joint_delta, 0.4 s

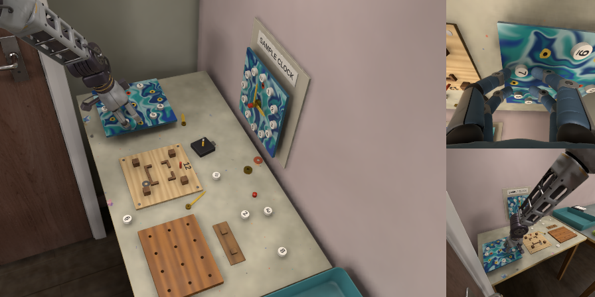R joints -41 36 108 -36 22 -23, 796 358 860, 38 4 -92, -11 99 0, 32, tips 18 -23 147, 18 26 146, -18 22 146, -18 -22 147. Torso joints 371. Base. Camera 630 -572 1723, 32 60 -73, 91 -40 7

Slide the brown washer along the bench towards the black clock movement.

R504486490505540518518t500489500i500511500m500512500r500488500 B500500500
